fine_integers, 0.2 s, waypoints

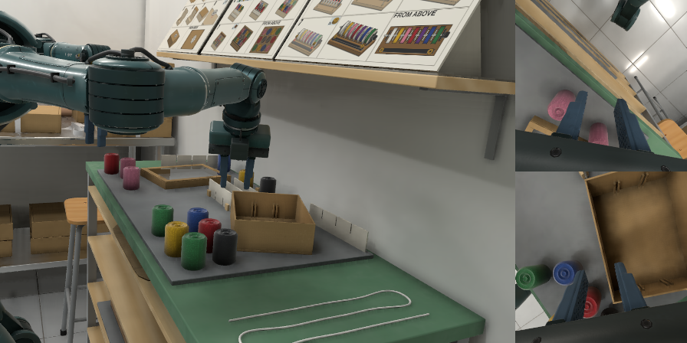R 465 -322 134, 19 30 -94, 84 -55 0, 35. L 344 139 135, -1 0 -100, -34 94 1, 35. Base. Camera -69 -1077 369, 60 77 -22, 80 -60 9
46525,-32176,13392,-25779,-13930,-4678,3464,34436,13860,13517,5447,-30820,-74,3486,0,0,0

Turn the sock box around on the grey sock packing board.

46918,-31563,12492,-25771,-13953,-4678,3164,34438,13864,13517,5449,-30819,-74,3486,0,0,0
